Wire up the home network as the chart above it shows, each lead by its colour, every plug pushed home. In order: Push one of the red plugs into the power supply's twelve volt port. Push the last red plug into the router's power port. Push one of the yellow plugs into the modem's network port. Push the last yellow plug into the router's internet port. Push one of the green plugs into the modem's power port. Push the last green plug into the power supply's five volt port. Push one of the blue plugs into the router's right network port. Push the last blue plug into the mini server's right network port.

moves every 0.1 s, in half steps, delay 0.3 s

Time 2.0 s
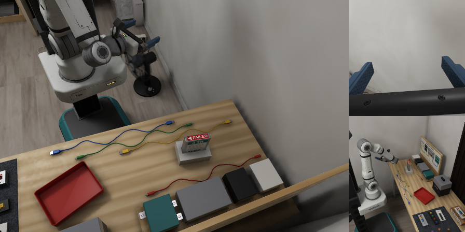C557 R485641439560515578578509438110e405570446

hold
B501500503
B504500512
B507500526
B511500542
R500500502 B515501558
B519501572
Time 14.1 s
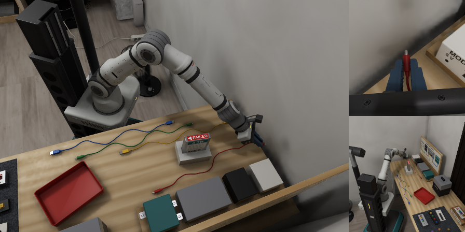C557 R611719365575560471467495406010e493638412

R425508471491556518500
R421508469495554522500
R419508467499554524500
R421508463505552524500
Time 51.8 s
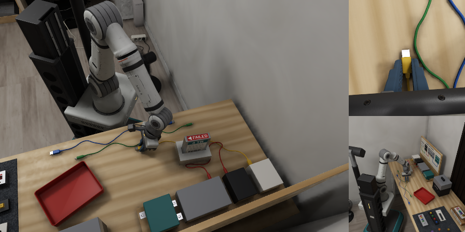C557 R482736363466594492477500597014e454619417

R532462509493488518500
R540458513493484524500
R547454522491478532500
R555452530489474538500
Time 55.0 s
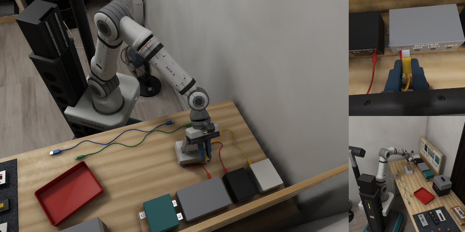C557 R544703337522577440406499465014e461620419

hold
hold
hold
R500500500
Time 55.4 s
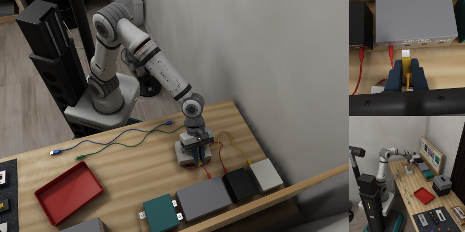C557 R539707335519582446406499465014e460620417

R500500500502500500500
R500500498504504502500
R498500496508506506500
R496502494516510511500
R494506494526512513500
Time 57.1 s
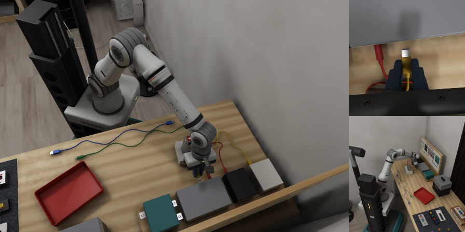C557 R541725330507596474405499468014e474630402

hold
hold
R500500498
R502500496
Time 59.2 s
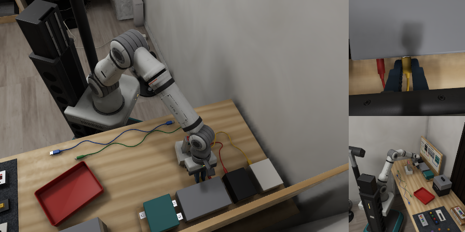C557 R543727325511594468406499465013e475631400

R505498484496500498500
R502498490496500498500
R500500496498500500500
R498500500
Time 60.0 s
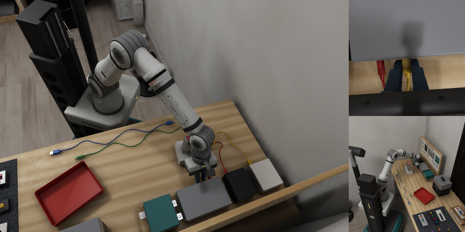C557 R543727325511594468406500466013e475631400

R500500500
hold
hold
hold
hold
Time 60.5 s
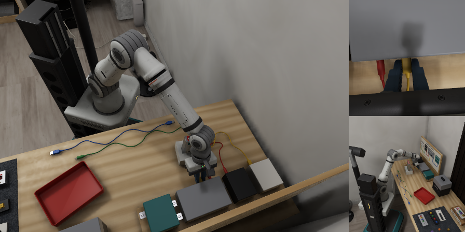C557 R543727325512594467406500466019e475631400

hold
R500492502
R498486504
R498472506500498500500
R496462510496496502500
R496442514488492500500
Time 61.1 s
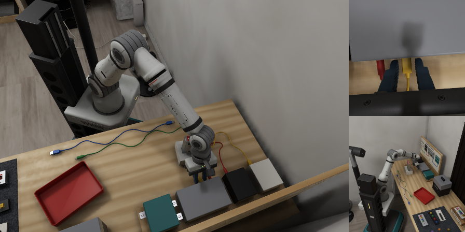C557 R543726325511594467406499465025e475631400

R493426522482488497500
R493414530474482493500
R493408538466476491500
R490410550460470487500
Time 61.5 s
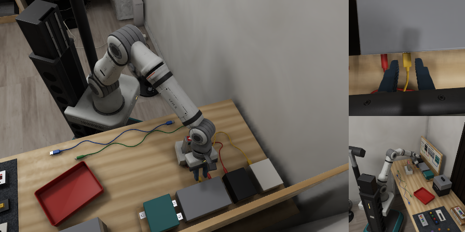C557 R543719327512593464407498463025e471628404

R490416560460464485497
R490430572463460483500
R487444582467458483500
R485466594473454483500
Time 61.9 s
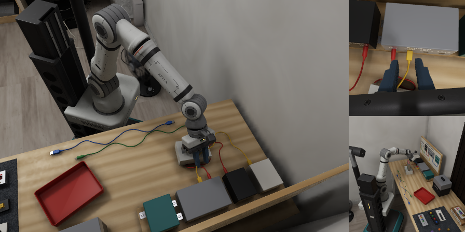C557 R541700334525581447414494449025e458620418

R485488600479450483500
R485516602484448487500
R485536600488446494500
R485558594496444500500
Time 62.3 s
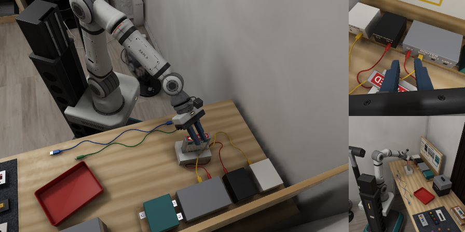C557 R538689351552562441432488428022e438615434

R483572587502442506500
R483584579508442512500
R482584567512444514500
R484582554513444516500
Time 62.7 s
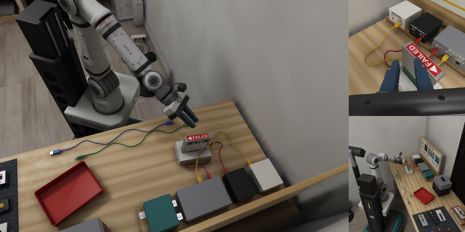C557 R535694371574554460463483408022e427616441

R485576544515446517500
R487562532516454515500
R489548522514462512500
R494532512510472508500
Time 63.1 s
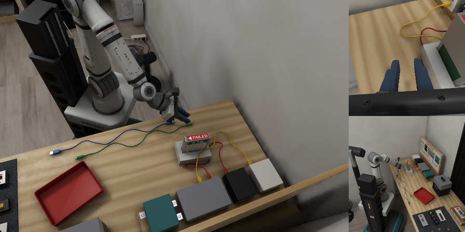C557 R531711386578563496504489401022e433615437

R500520504506480504500
R500508502
hold
R500500500
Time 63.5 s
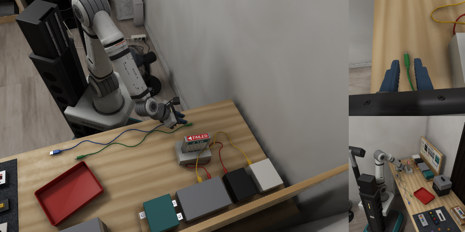C557 R529721392569568523532499405022e444616426

hold
hold
hold
R504504502
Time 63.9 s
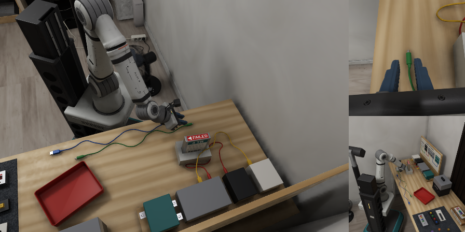C557 R529723392568568527536501407022e445617424

R508510504
R514522504
R520532507
R524538509
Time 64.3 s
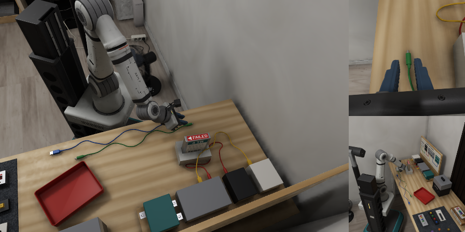C557 R530723392568568527536501407022e446617424

R524538509
R520532507
R516526505
R510516502
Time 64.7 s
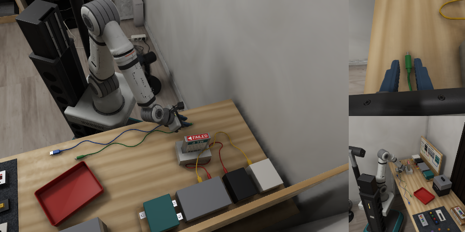C557 R534730394568568527536501407022e451618420

R506508502
R502504502
hold
hold
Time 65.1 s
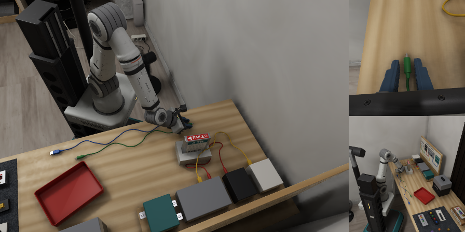C557 R537735395568568527536501407022e456620416

R500498498500500500477
hold
R500500500
hold
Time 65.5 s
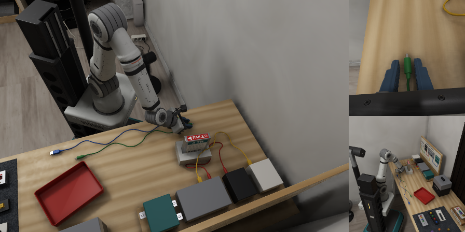C557 R537735395568568527536501407022e457620416

hold
hold
R500492500500502500500
R506480500500504500500
R522466499498514500500
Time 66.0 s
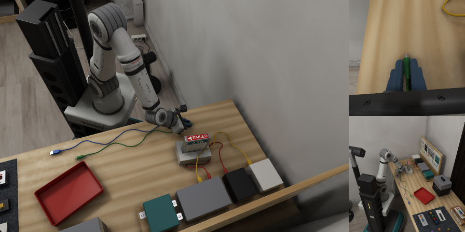C557 R537735395568568527536501407010e457620416

R542456497498524500500
R566446496500536498500
R586440491502544496500
R602442487504550496500
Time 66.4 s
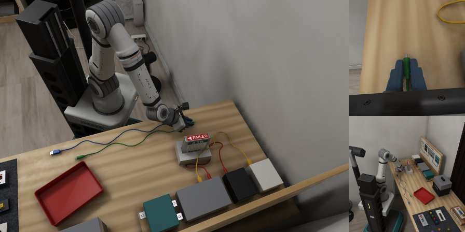C557 R540730394569569522530500405010e455619419

R613448482506554494500
R615458472506556496500
R615468464506558496500
R612478452506560498500
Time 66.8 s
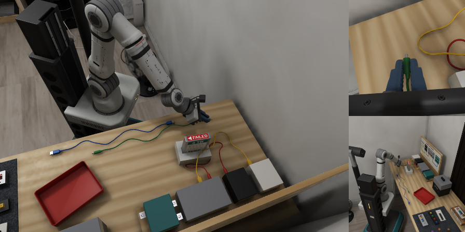C557 R559719392574567500498502400010e453618425

R604488439504562500500
R597498425502562502500
R587508417500562504500
R577522409498562506500
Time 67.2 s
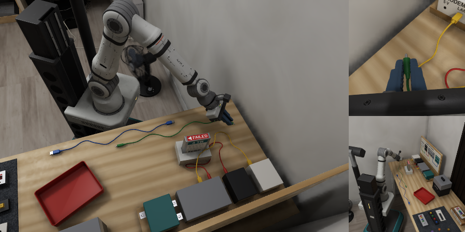C557 R582713384570566472458506410010e466621425

R565532410496560506500
R549538420496554506500
R532540435498548506500
R518532455498536504500
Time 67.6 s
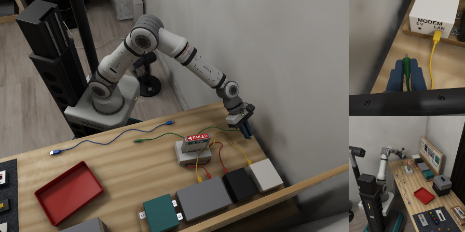C557 R599715367549568446423504436010e487631422

R509524472498522502500
R502510488500510500500
R500502496500504500500
hold
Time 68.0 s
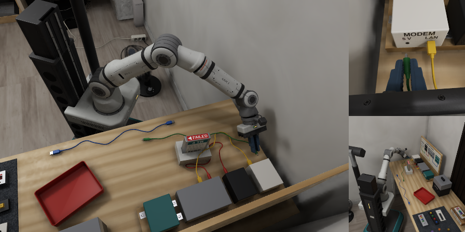C557 R605723356528568433407501462010e505646418

hold
R502502496
R502504494
R504506488
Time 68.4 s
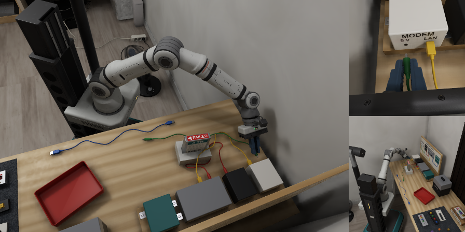C557 R605723355526568432406501465010e507648417

R505504484
R505504484
R504504486
R506502488
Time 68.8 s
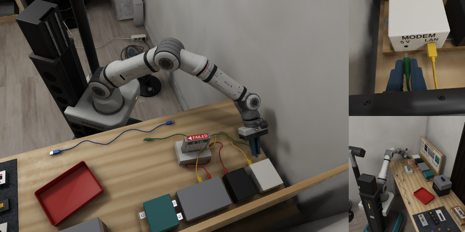C557 R606724353526568432406501465010e508649417

R506500488
R502500490
R500498492
hold
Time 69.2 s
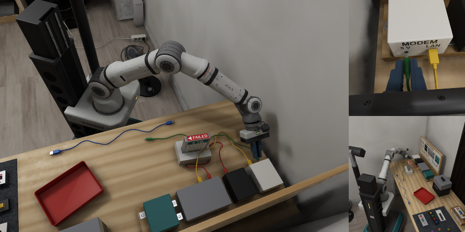C557 R607725350526568432406501465010e509651415

hold
hold
R502500492
R502500488
R505500484498500498500
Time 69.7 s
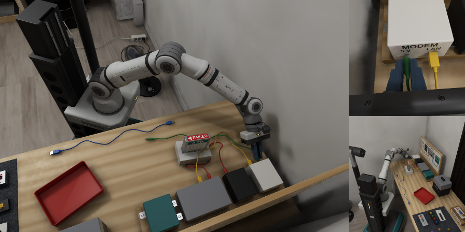C557 R607725349526569432406501465010e509652414

R505500480496500498500
R505500478
R503500478496502498500
R503500480
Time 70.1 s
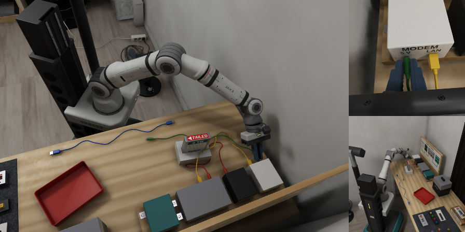C557 R608725348526569432406501465010e509652414

hold
R502500486498500500500
R500500492
R500500498498500500500
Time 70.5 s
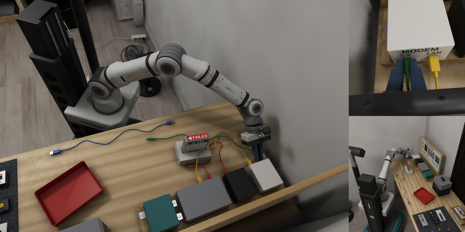C557 R608725348526568432406501466010e510653413

R500498502500500500500
R498498504
hold
hold
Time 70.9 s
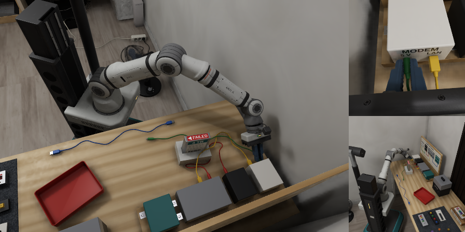C557 R608725348526568432406501465010e510653414

R500500502500500502513
hold
hold
hold
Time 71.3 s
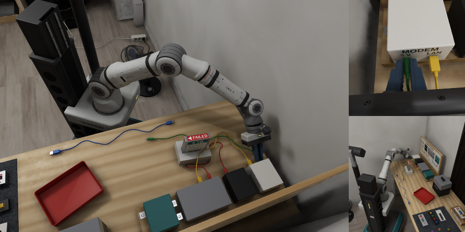C557 R608725348526568432406501465010e510653414

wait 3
R500494502
R496486506500500498500
R486476514500504496500
R473468521500508496500
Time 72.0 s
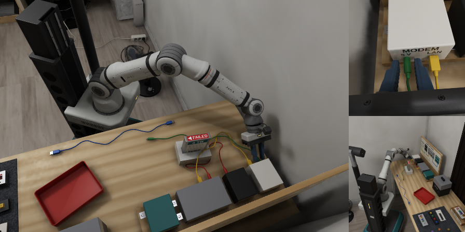C557 R608725348525568432406500465023e510653414

R455462531500516498500
R433464538500526500500
R411470543500536502500
R394480547500546502503
